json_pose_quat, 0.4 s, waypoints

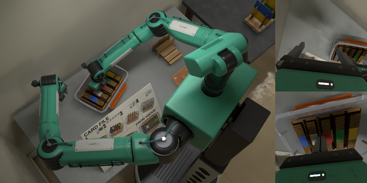R 577 60 87, 0 0 -100, 13 -99 0, 2. L 647 276 200, -1 0 -100, 14 -99 0, 110. Base. Camera -10 584 1749, 22 -35 -91, -80 -60 3
{"right": {"position": [0.577, 0.060, 0.087], "rotation": [0.001, -0.998, -0.066, 0.002], "gripper": 0.002}, "left": {"position": [0.647, 0.276, 0.200], "rotation": [0.001, 0.997, 0.072, -0.003], "gripper": 0.110}, "base": [0.000, 0.000, 0.000]}

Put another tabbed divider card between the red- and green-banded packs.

{"right": {"position": [0.577, 0.060, 0.083], "rotation": [0.001, -0.998, -0.062, 0.002], "gripper": 0.020}}
